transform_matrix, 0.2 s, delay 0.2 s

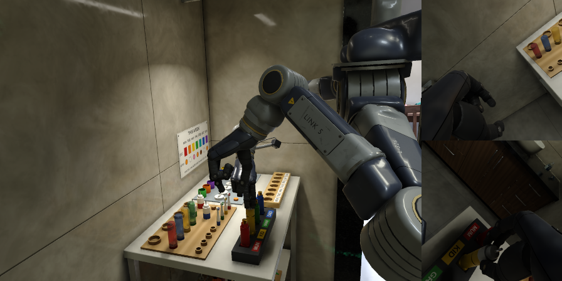R 373 -4 137, 0 1 -100, -20 98 1, 19, tips 15 29 124, 25 63 125, 6 63 125, -10 43 56, -22 42 51. L 342 278 303, 0 0 -100, -100 1 0, 14, tips 15 -27 124, 15 -67 126, 6 -44 74, -10 -40 66, -21 -39 60. Base. Camera 154 843 545, 36 -90 -23, -93 -36 -6
right matrix: -0.980 -0.200 0.002 0.373 -0.200 0.980 0.010 -0.004 -0.004 0.010 -1.000 0.137; gripper: 0.019; thumb: 0.015 0.029 0.124; index: 0.025 0.063 0.125; middle: 0.006 0.063 0.125; ring: -0.010 0.043 0.056; little: -0.022 0.042 0.051
left matrix: -0.011 -1.000 0.001 0.342 -1.000 0.011 0.002 0.278 -0.002 -0.001 -1.000 0.303; gripper: 0.014; thumb: 0.015 -0.027 0.124; index: 0.015 -0.067 0.126; middle: 0.006 -0.044 0.074; ring: -0.010 -0.040 0.066; little: -0.021 -0.039 0.060
base: 0.000 0.000 0.000

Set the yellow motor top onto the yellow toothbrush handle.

right matrix: -0.975 0.224 0.009 0.372 0.224 0.975 0.008 -0.003 -0.007 0.010 -1.000 0.136; gripper: 0.004; thumb: 0.019 0.057 0.114; index: 0.022 0.050 0.120; middle: 0.006 0.048 0.118; ring: -0.010 0.044 0.055; little: -0.021 0.041 0.051
left matrix: -0.011 -1.000 0.002 0.342 -1.000 0.011 0.002 0.278 -0.002 -0.002 -1.000 0.303; thumb: 0.015 -0.026 0.124
